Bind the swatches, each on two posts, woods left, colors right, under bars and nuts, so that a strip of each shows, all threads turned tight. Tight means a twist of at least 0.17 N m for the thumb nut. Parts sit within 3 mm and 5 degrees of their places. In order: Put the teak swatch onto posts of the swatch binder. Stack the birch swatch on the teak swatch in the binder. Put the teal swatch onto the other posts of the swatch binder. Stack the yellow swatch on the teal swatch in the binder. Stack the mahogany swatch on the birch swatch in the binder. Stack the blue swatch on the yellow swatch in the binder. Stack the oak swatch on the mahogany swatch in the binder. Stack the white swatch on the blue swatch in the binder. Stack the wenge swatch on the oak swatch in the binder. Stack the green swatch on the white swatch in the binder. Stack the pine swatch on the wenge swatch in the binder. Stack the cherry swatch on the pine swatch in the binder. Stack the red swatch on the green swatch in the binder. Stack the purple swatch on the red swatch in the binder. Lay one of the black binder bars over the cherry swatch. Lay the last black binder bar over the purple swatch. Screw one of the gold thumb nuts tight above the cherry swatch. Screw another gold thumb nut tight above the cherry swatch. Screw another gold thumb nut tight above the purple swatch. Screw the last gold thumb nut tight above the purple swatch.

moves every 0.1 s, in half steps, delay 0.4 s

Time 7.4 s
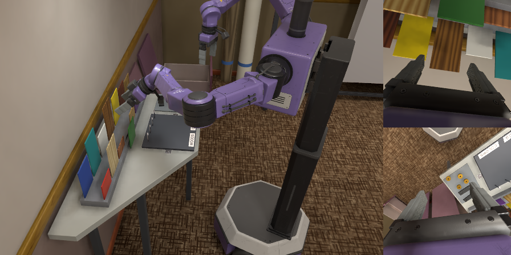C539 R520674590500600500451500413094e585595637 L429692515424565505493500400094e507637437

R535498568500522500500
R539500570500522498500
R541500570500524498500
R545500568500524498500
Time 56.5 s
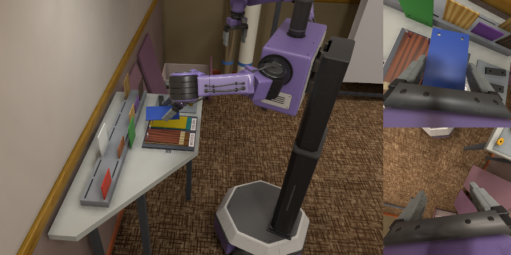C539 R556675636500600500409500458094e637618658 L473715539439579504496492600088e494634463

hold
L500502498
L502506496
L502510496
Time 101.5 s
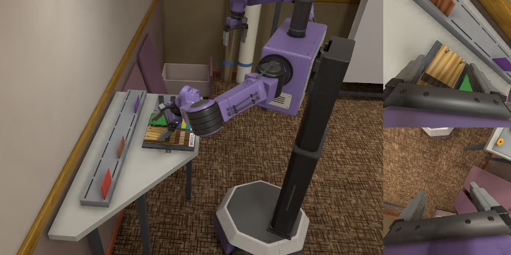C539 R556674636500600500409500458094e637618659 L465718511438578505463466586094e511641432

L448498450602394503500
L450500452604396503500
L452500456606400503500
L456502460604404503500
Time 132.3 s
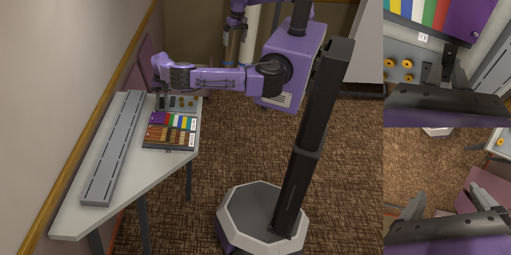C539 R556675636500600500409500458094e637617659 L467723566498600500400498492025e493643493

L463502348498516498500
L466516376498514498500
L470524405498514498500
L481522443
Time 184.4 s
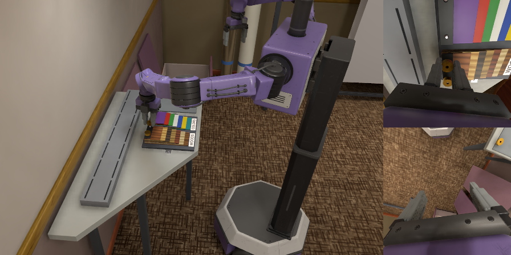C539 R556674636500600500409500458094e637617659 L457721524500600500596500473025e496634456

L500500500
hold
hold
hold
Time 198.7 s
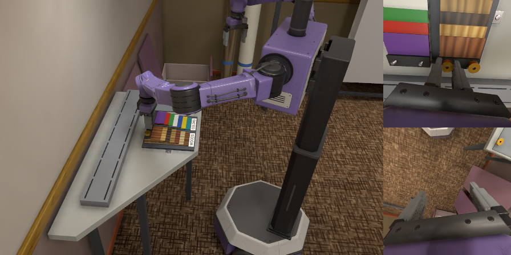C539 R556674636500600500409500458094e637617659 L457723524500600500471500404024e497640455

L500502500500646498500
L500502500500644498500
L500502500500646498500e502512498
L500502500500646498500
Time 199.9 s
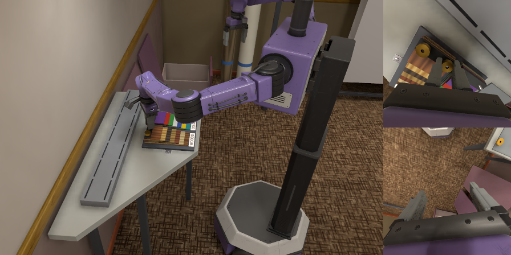C539 R556674636500600500409500458094e637617659 L457723524500600500469500595024e498647454

L500500500500626500500
L500500500500598500510
L500500500500536500509e500508502
L500500500500470500500
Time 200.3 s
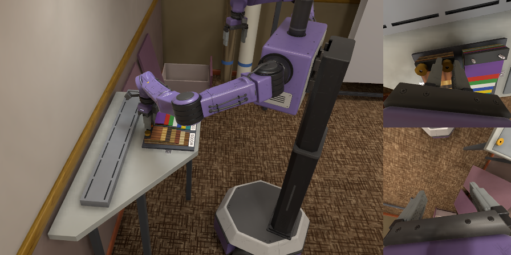C539 R556674636500600500409500458094e637617659 L457724524500600500551499586024e499649453

L500500500500412500500
L500500500500378500500e498494502
L500500500500364500500
L500500500498358500500
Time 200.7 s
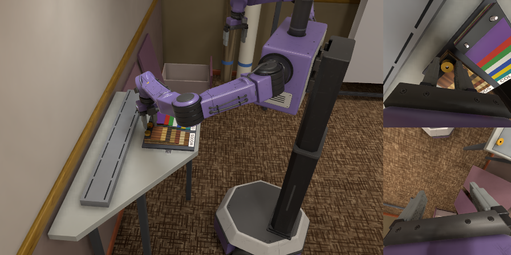C539 R556674636500600500409500458094e637617659 L457724524501600500590499543033e499650453

L500500500498358500500e498488502
L500500500500356500500
L500500500500356500500
L500500500500356500500e498490502
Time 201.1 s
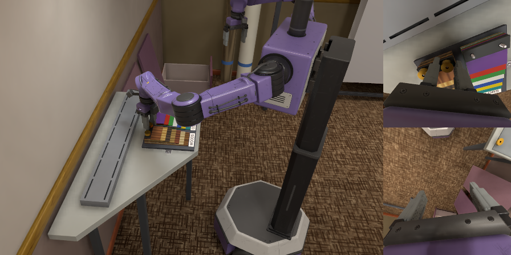C539 R556674636500600500409500458094e637617659 L457724524501600500551499586033e499649453

L500500500500358500500
L500500500500358500500e498494502
L500498500500358500500
L500498500500356500500
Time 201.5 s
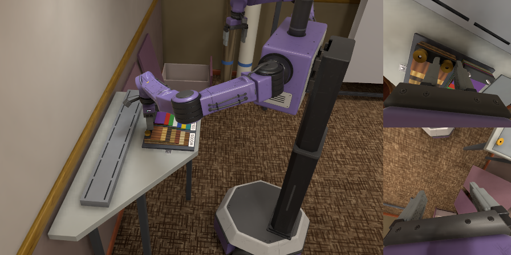C539 R556674636500600500409500458094e637617659 L457724524501600500471500596033e498647454

L500498500500356500500e498486502
L502500500498356500500
L502500500500356500500e498492504
L500500500500356500500
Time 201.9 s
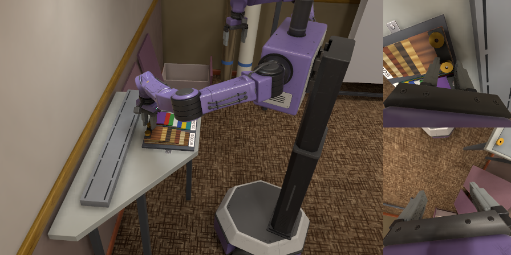C539 R556675636500600500409500458094e637618659 L457724524500600500410500544033e498645454

L500500498500356500500e498494504
L500500498500358500500
L500500498500358500500
L500500500500358500500e498488504
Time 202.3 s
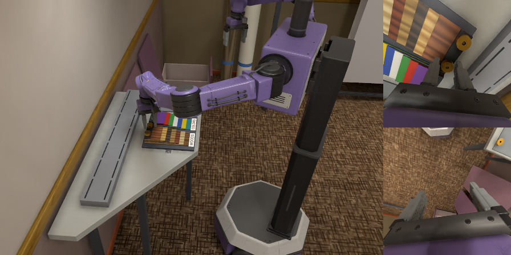C539 R556674636500600500409500458094e637618659 L457724524500600500407500463033e497643455

L500500500500356500500
L500500500500360500500
L500500500500376500500e500484504
L500498500500398500500
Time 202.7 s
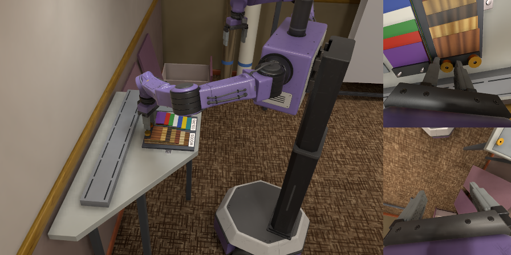C539 R556674636500600500409500458094e637617659 L457724524500600500465500406033e497641455

L500500500500434500500
hold
hold
hold
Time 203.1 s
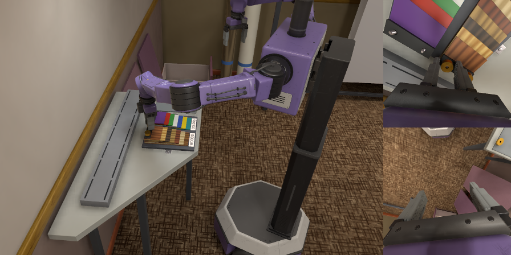C539 R556674636500600500409500458094e637618659 L457724524500600500543500410033e496638456

hold
L500500500500532500482e500508496
L500500500500564500500
L502500500500602500500
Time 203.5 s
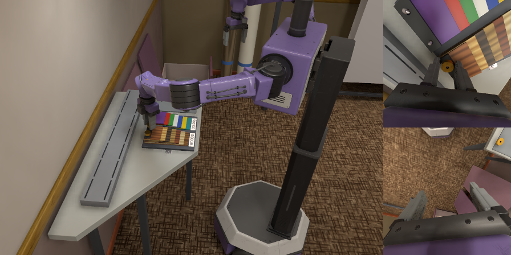C539 R556674636500600500409500458094e637618659 L457724524501600500567499426033e496637457

L500500500500624500500e504514494
L500500500500636500500
L500500500500642500500e504522492
L500500500500642500500
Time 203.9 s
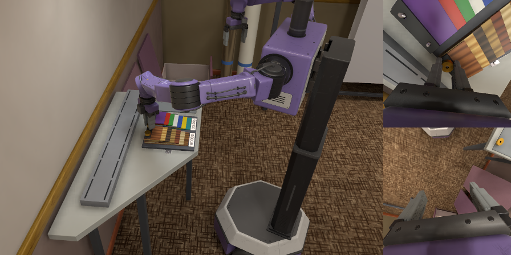C539 R556675636500600500409500458094e637618659 L457724524501600500556499417025e496638456

L500500500500644500500
L500500500500644498500e502512496
L500500500500644498500
L500500500500644498500e502514496
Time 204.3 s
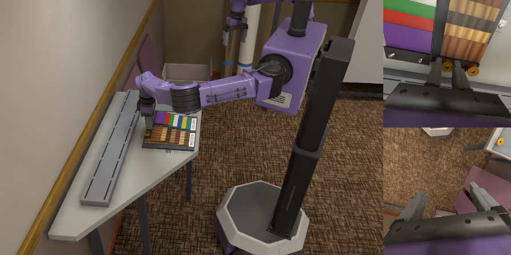C539 R556674636500600500409500458094e637617659 L457724524500600500485500401025e497640456

L500498500500642500500
L500498498500642500500e504518494
L500498498500640500500
L500500498500614500500
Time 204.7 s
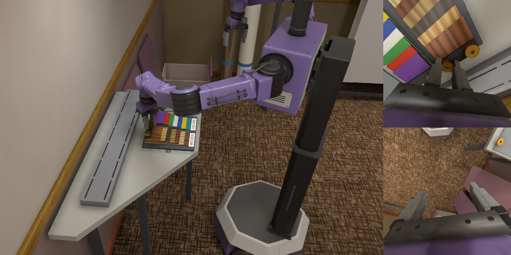C539 R556675636500600500409500458094e637618659 L457724524500600500417500445025e497642455

L500500500500486500500
hold
hold
hold
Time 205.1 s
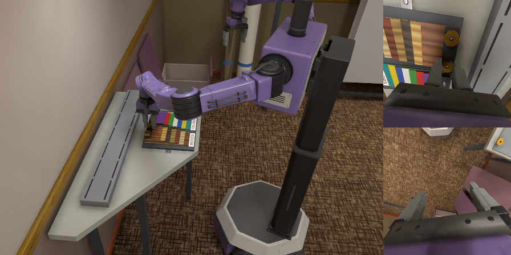C539 R556674636500600500409500458094e637617659 L457724524500600500402501522025e498645454

hold
R500498500 L500498500500512500500e502508496
L500498500502528500500
L500498500502542500500
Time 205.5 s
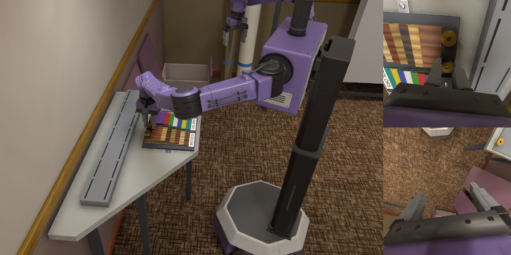C539 R556674636500600500409500458094e637617659 L457724524500600500402500518025e497644455

L500498500500544500500
L500498502500534500500
hold
hold
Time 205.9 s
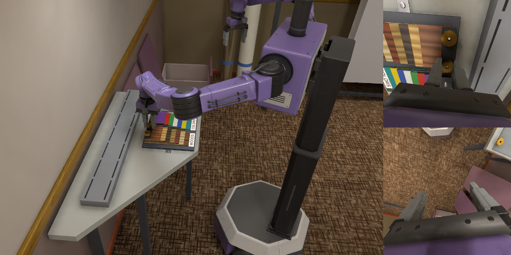C539 R556674636500600500409500458094e637618659 L457724524500600500402500521025e498645454

L500498500
hold
hold
hold
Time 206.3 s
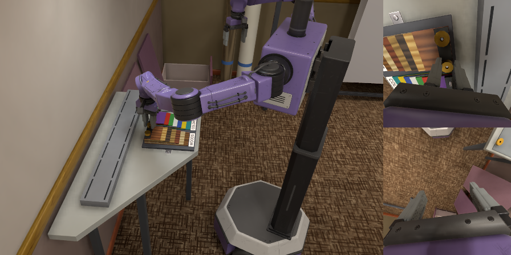C539 R556674636500600500409500458094e637618659 L457724524501600500408500540025e498645454

hold
L500496500
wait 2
L500496500500500500510
L500496500500500502508
hold
L502500500500502500500
L500494500
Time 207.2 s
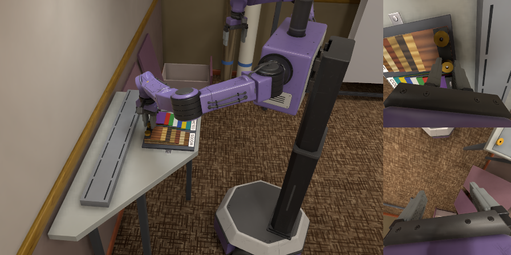C539 R556674636500600500409500458094e637618659 L457724524501600500409501541025e498645454

L500480500
L504468508500492500500
L513464525500480500500
L526472551500464500507e489492530
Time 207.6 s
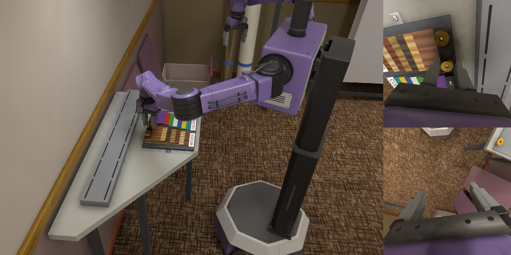C539 R556674636500600500409500458094e637618659 L457723524500600500409500541033e498645454

L539484578500448498500e484494547
L549496602500432498500e479498571
L559506623500418498500e476494597
L566516639498410498500e479494617
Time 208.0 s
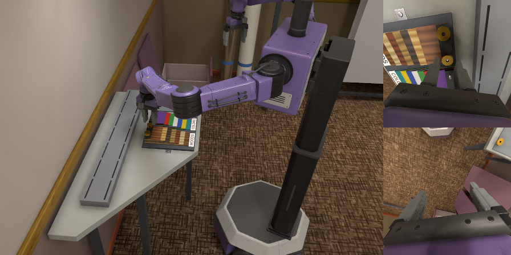C539 R556674636500600500409500458094e637618659 L458718526500600501407500536033e498643454

L571522651498402498500e486500634
L575526656500400500500e496504644
R500500500 L575528658500400502500e509506647
L571530649500404502500e521506645
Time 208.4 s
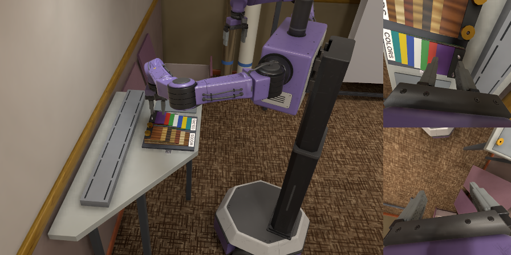C539 R556674636500600500409500458094e637617659 L465717540501600500400501503040e494642464

L566528639502410502500e532508636
L559526623502422502500e539514618
L547520602502436502500
L535516572502454500500
